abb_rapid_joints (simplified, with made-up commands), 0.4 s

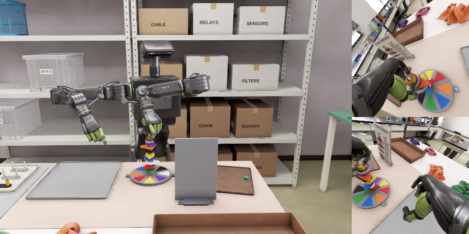R joints 94 84 -89 110 101 -53 21, 452 -322 201, -6 37 -93, 98 17 0, 40, tips 15 9 115, 15 85 116, 6 44 74, -10 40 66, -21 39 60. L joints 104 -5 -96 91 68 -94 110, 453 -115 196, 1 -1 -100, -97 -25 -1, 19, tips 17 -23 106, 17 -70 108, 6 -44 74, -9 -40 66, -21 -39 59. Torso joints 392. Base. Camera 1701 -311 642, -93 24 -26, 25 97 0
T_ROB_R: MoveAbsJ [94.4,84.2,-89.4,110.2,100.8,-52.8,20.9], v10, fine, tool0;
T_ROB_R: g_MoveTo 39.9;
T_ROB_R: Set_thumb [14.8,9.3,115.3];
T_ROB_R: Set_index [14.8,84.5,116.1];
T_ROB_R: Set_middle [6.2,43.9,74.1];
T_ROB_R: Set_ring [-10.0,40.2,65.7];
T_ROB_R: Set_little [-21.1,38.8,59.6];
T_ROB_L: MoveAbsJ [104.1,-5.2,-96.2,90.6,68.2,-94.4,109.7], v10, fine, tool0;
T_ROB_L: g_MoveTo 18.9;
T_ROB_L: Set_thumb [17.3,-23.2,106.5];
T_ROB_L: Set_index [16.9,-70.1,107.9];
T_ROB_L: Set_middle [6.5,-44.1,73.9];
T_ROB_L: Set_ring [-9.4,-39.9,65.9];
T_ROB_L: Set_little [-21.2,-39.0,59.4];
Set_torso [391.5];
Set_base [0.0,0.0,0.0];

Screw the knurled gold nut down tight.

T_ROB_R: MoveAbsJ [94.5,84.2,-89.4,110.3,100.7,-52.8,21.1], v10, fine, tool0;
T_ROB_R: g_MoveTo 39.8;
T_ROB_R: Set_thumb [14.8,9.2,115.3];
T_ROB_R: Set_index [14.4,83.8,116.7];
T_ROB_R: Set_middle [6.3,43.9,74.2];
T_ROB_R: Set_ring [-10.1,40.4,65.4];
T_ROB_R: Set_little [-20.7,38.8,59.6];
T_ROB_L: MoveAbsJ [103.1,-8.9,-95.5,85.3,70.3,-101.1,116.2], v60, fine, tool0;
T_ROB_L: g_MoveTo 12.7;
T_ROB_L: Set_thumb [16.9,-28.0,104.7];
T_ROB_L: Set_index [18.0,-63.3,105.3];
T_ROB_L: Set_middle [6.5,-44.0,72.0];
T_ROB_L: Set_ring [-10.4,-40.9,63.9];
T_ROB_L: Set_little [-21.2,-39.1,57.4];
Set_base [0.0,-0.1,0.0];
